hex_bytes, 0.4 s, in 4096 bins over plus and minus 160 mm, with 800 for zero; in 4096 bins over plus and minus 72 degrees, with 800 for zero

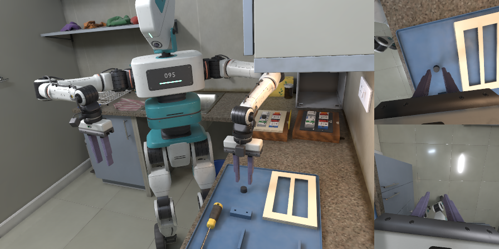R -367 492 878, 0 100 0, -87 0 49, 46. L 149 607 843, 0 100 -1, 90 0 -44, 36. Base. Camera 666, -4 39 92, 99 11 0

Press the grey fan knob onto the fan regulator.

800800800800800800A4C7F180596A800800800B88800800800
